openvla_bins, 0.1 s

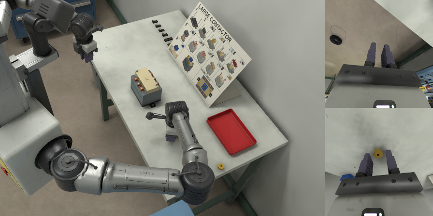R 37 112 1347, -9 58 81, 7 -80 59, 36. L -326 -221 1380, -9 58 81, 74 58 -34, 18. Base. Camera 1188, 9 -58 -81

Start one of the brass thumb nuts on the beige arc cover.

128 129 128 128 128 128 96 128 128 128 128 128 128 48 128 128 128
